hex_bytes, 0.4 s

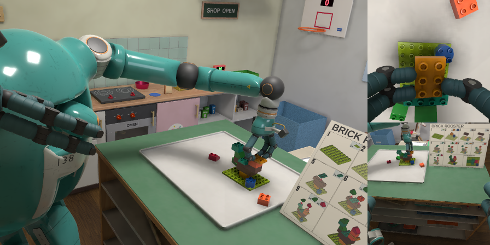R -152 179 424, 69 46 56, 64 -2 -77, 126, tips 0 -75 146, 12 74 147, -12 74 147. L 263 500 954, -7 100 -7, -79 -9 -61, 25, tips 0 22 129, 12 -20 130, -12 -21 130. Base. Camera 591, 2 38 93, 100 -6 0

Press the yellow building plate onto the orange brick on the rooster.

8008008008008008000008008008008008008008008008007D380285C7A281D804EBB8007F37F28008117F380080C7F3800800800
